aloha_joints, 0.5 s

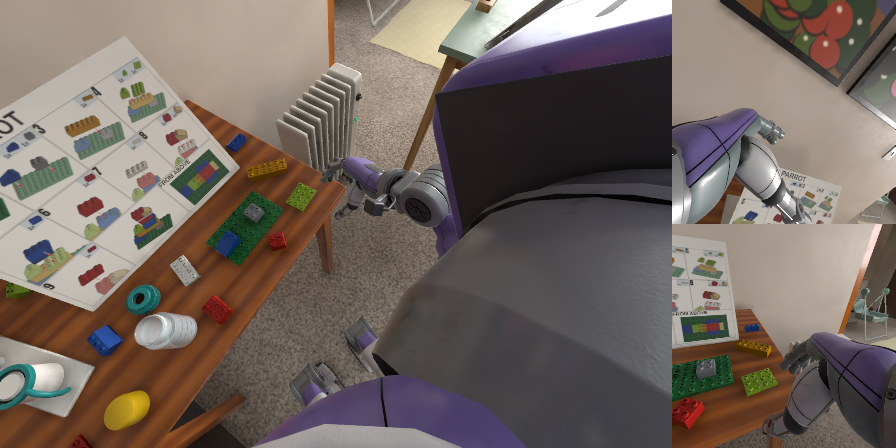R joints -16 13 11 142 20 -52 36, 329 -207 78, 28 41 -87, 91 -39 11, 70, tips 16 6 124, 24 90 125, 7 93 125, -10 40 66. L joints 21 55 50 124 91 -73 65, 418 337 454, 41 -83 -39, -90 -43 -4, 96, tips 15 12 123, 24 -105 124, 6 -106 125, -10 -40 66. Torso joints 455. Base. Head -40 66. Camera 121 -38 538, 31 -26 -91, -64 -77 0
[0.375, 0.959, 0.865, 2.172, 1.591, -1.278, 1.141, 1.00, 0.015, 0.012, 0.123, 0.024, -0.105, 0.124, 0.006, -0.106, 0.125, -0.010, -0.040, 0.066, -0.282, 0.235, 0.187, 2.475, 0.351, -0.907, 0.620, 0.73, 0.016, 0.006, 0.124, 0.024, 0.090, 0.125, 0.007, 0.093, 0.125, -0.010, 0.040, 0.066, 0.455, 0.000, 0.000, 0.000, -0.696, 1.152]

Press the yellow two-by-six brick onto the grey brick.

[0.374, 0.958, 0.866, 2.170, 1.593, -1.278, 1.138, 1.00, 0.015, 0.012, 0.123, 0.024, -0.106, 0.124, 0.005, -0.106, 0.125, -0.010, -0.040, 0.066, 0.321, 0.225, -0.123, 2.272, 0.003, -1.450, 0.698, 0.52, 0.015, 0.013, 0.125, 0.024, 0.078, 0.125, 0.007, 0.080, 0.125, -0.010, 0.040, 0.066, 0.455, 0.000, 0.000, 0.000, -0.695, 1.151]
